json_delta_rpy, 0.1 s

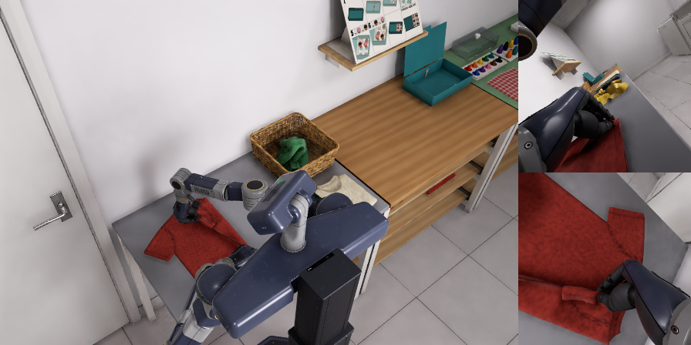R 603 13 835, -2 -57 -82, 3 82 -57, 0, tips 15 39 125, 21 50 126, 5 50 125, -12 47 122, -28 49 109. L 289 -67 831, 2 -57 -82, -3 82 -57, 0, tips 14 -38 125, 22 -51 126, 2 -50 125, -13 -47 122, -28 -49 109. Base. Camera -525 524 2389, 55 -41 -73, -60 -80 0

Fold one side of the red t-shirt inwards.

{"right": {"position": {"x": 0.3, "y": -1.1, "z": 0.0}}, "left": {"position": {"x": -0.1, "y": -0.8, "z": -0.3}}}
